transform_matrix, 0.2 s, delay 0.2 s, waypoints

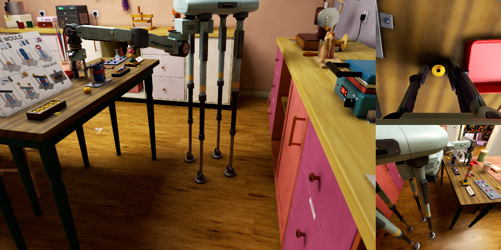R 839 103 887, 0 0 -100, 95 -32 0, 46. Base. Camera 648 1724 1285, -24 -87 -43, -96 27 -1
matrix: 0.317 0.948 -0.004 0.839 0.948 -0.317 -0.005 0.103 -0.006 -0.003 -1.000 0.887; gripper: 0.046
base: 0.000 0.000 0.000

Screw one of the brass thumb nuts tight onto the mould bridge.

gripper: 0.006
